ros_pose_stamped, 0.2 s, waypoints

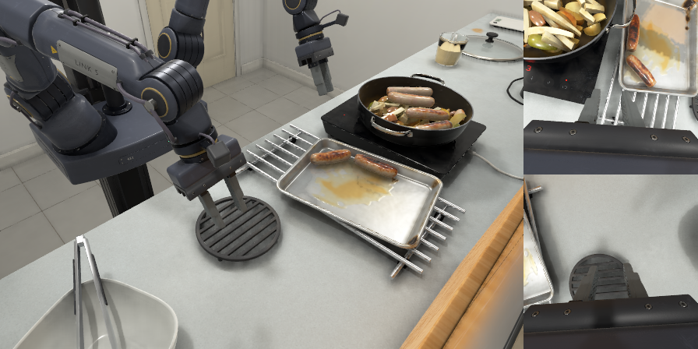R 652 -112 145, 33 13 -94, -6 -99 -16, 37. L 503 340 163, 52 -4 -85, 20 -97 17, 30. Camera 987 -370 585, -54 54 -65, 70 71 1
right_pose: {position: {x: 0.6523, y: -0.1121, z: 0.1447}, orientation: {x: -0.983, y: 0.044, z: -0.164, w: 0.074}}
right_gripper: {position: 0.0370}
left_pose: {position: {x: 0.5032, y: 0.3402, z: 0.1625}, orientation: {x: 0.956, y: 0.119, z: 0.264, w: 0.056}}
left_gripper: {position: 0.0300}

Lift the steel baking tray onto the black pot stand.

right_pose: {position: {x: 0.6731, y: -0.0587, z: 0.1362}, orientation: {x: -0.971, y: 0.006, z: -0.222, w: 0.091}}
right_gripper: {position: 0.0340}
